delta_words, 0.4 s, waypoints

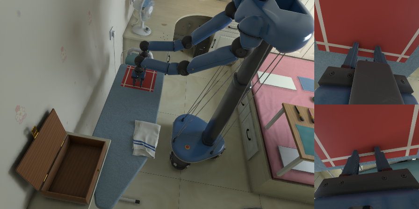R 32 1142 1359, 0 100 0, -99 0 13, 40. L 6 1141 1172, 0 100 -1, 99 0 -13, 41. Base. Camera 2036, 10 75 65, 99 -14 0

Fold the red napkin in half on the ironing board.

R down 6 away 1 tipaway 0 close 1 L down 5 away 1 ccw 1 close 3 B500500500
